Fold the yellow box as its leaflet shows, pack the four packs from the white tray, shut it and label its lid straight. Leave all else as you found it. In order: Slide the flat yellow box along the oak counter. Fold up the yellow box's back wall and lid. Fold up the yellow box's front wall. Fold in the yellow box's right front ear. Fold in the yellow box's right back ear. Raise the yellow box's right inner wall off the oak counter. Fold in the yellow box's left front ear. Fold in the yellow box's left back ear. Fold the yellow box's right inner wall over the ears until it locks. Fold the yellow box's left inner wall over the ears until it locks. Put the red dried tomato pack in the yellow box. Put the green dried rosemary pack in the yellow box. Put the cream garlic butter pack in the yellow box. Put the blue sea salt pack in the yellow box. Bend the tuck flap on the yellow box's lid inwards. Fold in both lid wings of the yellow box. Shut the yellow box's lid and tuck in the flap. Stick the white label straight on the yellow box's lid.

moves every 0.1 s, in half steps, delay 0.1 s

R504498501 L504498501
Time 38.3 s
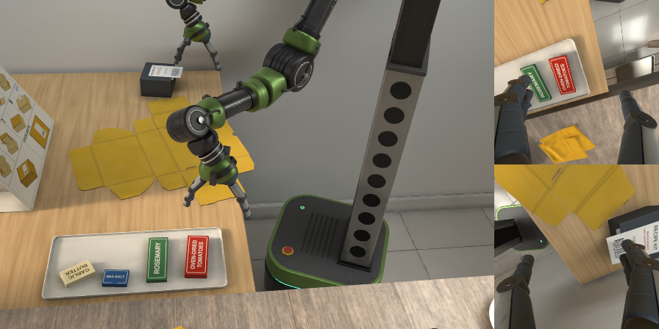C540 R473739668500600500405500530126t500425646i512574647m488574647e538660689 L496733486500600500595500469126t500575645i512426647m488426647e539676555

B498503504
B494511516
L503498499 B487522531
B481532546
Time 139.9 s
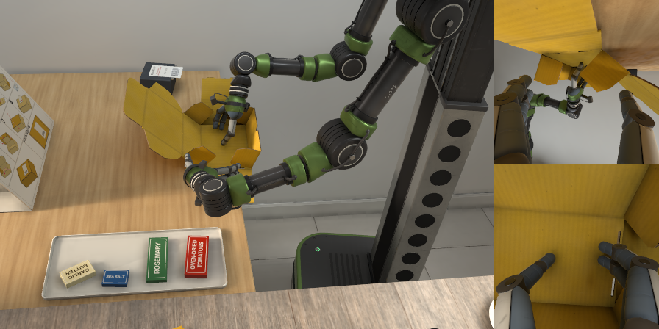C540 R496771611465594497476495597064t500459645i512540647m488540647e596718643 L490755551522537590404493526126t500575646i512427646m488426647e573711523

Rt500491501
hold
Rm500504501 L499500514
L496502537
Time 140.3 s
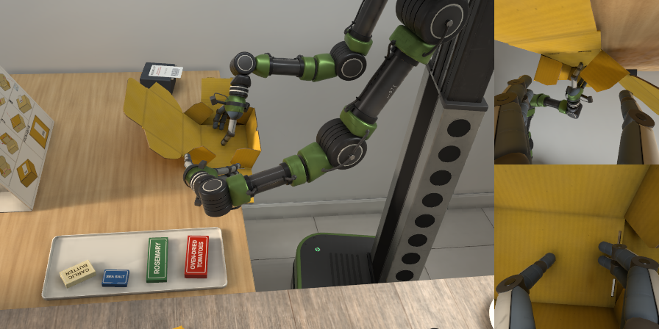C540 R496771611465594496476495597064t500459645i512540647m488540646e596718643 L490755551522537590404493526126t500575646i512427646m488426647e573711523

L492504557
Rm500504502 L491506567503502499500
Rt500490501 L495510561502502501500
L506518543503502503500
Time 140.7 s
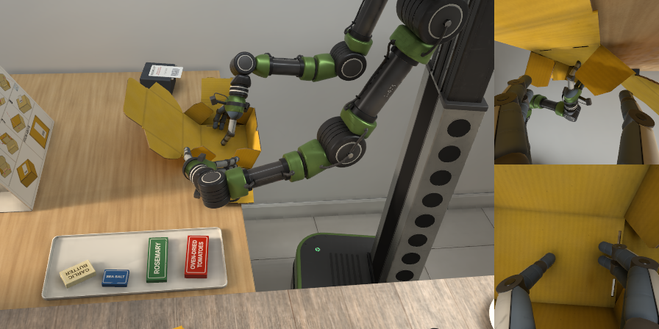C540 R496771611465594496476495597064t500459645i512540647m488540646e596718643 L489756561523536590404493527126t500575646i512427646m488426647e573712526

L520518525502502505500
Rm500505501 L533510513
L542500508501500503500
Rm500506501 L549496507t500499500
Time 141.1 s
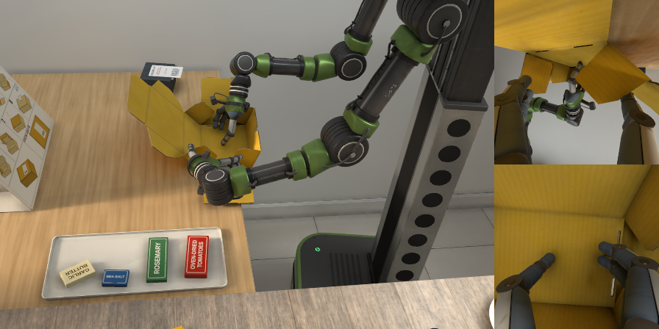C540 R496771611465594496476495597064t500459645i512540647m488539647e596718643 L493758566523536591404490528126t500577645i512427646m488426647e576713528

Rt500490501 L552500505501502503500
L550506505501502503500t500497501
Rm500506501 L548514504503504508500
L543522504503504514500t500497501
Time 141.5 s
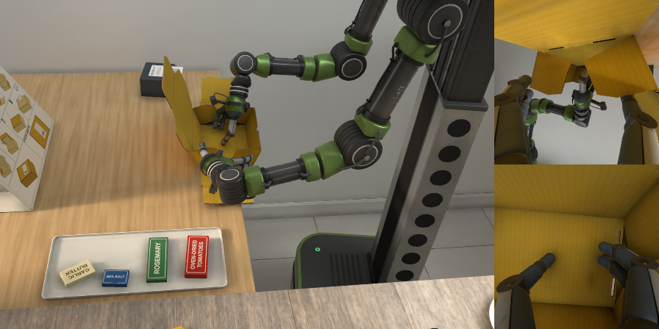C540 R496771611465594496476495597064t500459645i512540647m488540647e596718643 L501757567522536591405488528126t500576645i512427646m488426647e585716530

Rm500507501 L538526508503500519500
L528528516503490519500
L519526518503482514500
Rt500489501 L510524517503478508500
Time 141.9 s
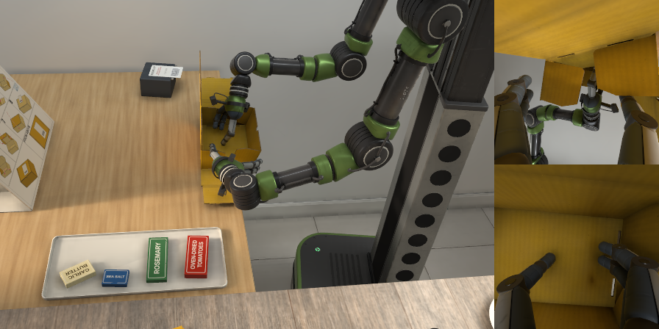C540 R496771611465594496476495597064t500459645i512540647m488540647e596718643 L507761568516536592406476526126t500575645i512427646m488426647e593718532

L505522515501478503500t500498501
L503524514500480500500
Rm500508501 L502524512499484497500t500496502
hold
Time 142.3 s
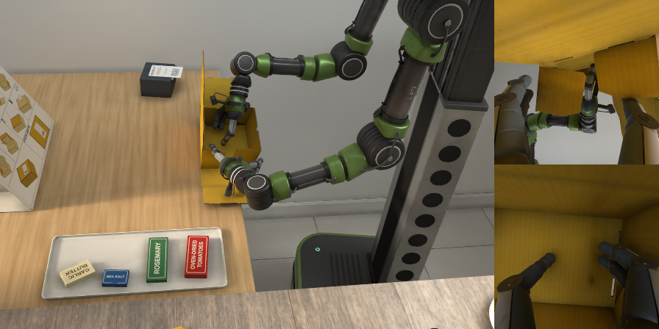C540 R496771611465594496476495597064t500459646i512540647m488540647e595718643 L508763571502535593405471513126t500578644i512427646m488426647e601720534

Rt500489501 Lt500494503
L500518500499498491500t500492503
Lt500491504
Rt500488500 Lt500491504
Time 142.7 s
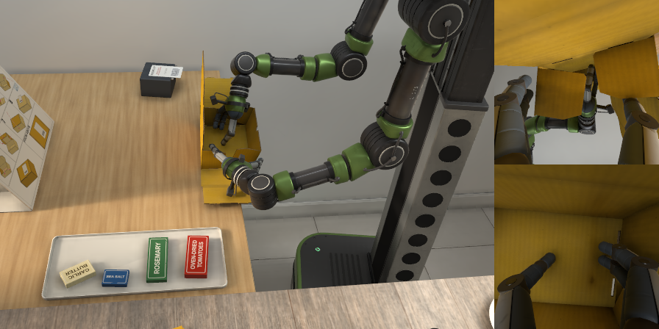C540 R496771611465594496476495597064t500459646i512540647m488540647e596718643 L508764572499535594406469511126t500578644i512427646m488426647e604720535

R503518499 Lt500490504
R504508500 L500516500
R504494500 Lt500489504
R506478500t500496500i500499500m500502500 Lt500490504
R505458498500504504500t500515498i500490499m500488498 Lt500490504
